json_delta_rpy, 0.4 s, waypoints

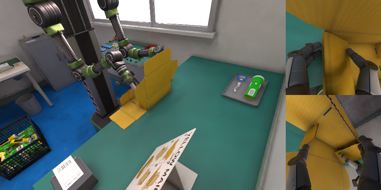R 566 -61 94, 27 36 -89, -80 60 0, 126, tips 0 -74 146, 12 72 147, -12 72 146. L 636 116 53, 61 -26 -74, -18 -96 20, 63, tips 0 42 146, 12 -38 147, -12 -37 146. Base. Camera 1082 -510 602, -57 53 -63, 74 66 -12

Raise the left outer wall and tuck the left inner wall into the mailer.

{"right": {"position": {"x": -0.5, "y": -0.3, "z": -11.1}, "rotation": {"roll": 0.3, "pitch": 1.7, "yaw": 0.4}, "grip": 0.91, "thumb": {"thumb_x": 0.0, "thumb_y": 4.1, "thumb_z": 1.7}, "index": {"index_x": 0.0, "index_y": 0.0, "index_z": -0.2}, "middle": {"middle_x": 0.0, "middle_y": -7.7, "middle_z": 2.8}}, "left": {"position": {"x": 1.0, "y": 0.3, "z": -5.7}, "rotation": {"roll": 1.0, "pitch": -0.4, "yaw": 0.4}, "grip": 0.47, "thumb": {"thumb_x": 0.0, "thumb_y": -2.7, "thumb_z": -0.2}, "index": {"index_x": 0.0, "index_y": 0.1, "index_z": 0.1}, "middle": {"middle_x": 0.0, "middle_y": -0.4, "middle_z": -0.3}}, "base": {"forward": 0.0, "left": -0.2, "turn_left": 0.0}}
